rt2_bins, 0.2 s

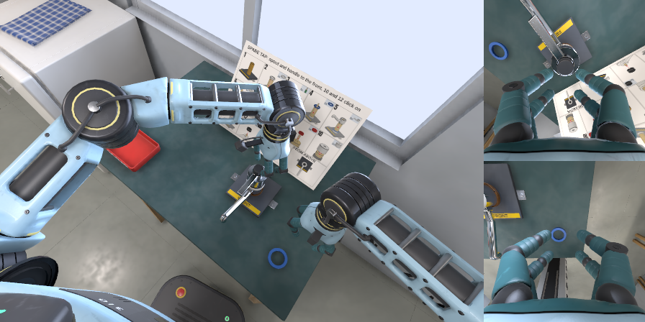R 401 -204 168, 0 0 -100, -22 -98 0, 35, tips 19 -26 131, 19 26 131, -19 26 131, -19 -26 131. L 524 -42 180, -1 0 -100, 74 67 0, 32, tips 19 24 131, 19 -24 131, -19 -24 131, -19 24 131. Base. Camera 193 -96 757, 46 17 -87, 43 -90 5

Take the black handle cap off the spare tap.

0 128 128 128 128 128 128 174 128 128 128 128 128 128 128 128 128 128 128 128 129 130 114 128 128 128 182 128 128 128 128 128 128 128 128 128 128 128 128 128 128 128
